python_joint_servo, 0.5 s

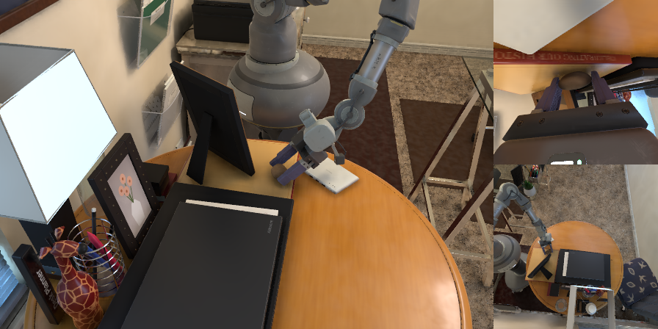R joints -114 66 -36 119 -31 24 142, 243 330 791, 71 -25 -66, 34 94 0, 57. Torso joints 113. Camera 758 949 1468, -43 -64 -63, -83 55 0
arm.servo_j([-1.987, 1.151, -0.630, 2.071, -0.547, 0.415, 2.483])
arm.gripper.move(0.057)
torso.move(0.113)

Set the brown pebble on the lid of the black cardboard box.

arm.servo_j([-1.977, 1.039, -0.668, 2.103, -0.584, 0.453, 2.407])
arm.gripper.move(0.040)
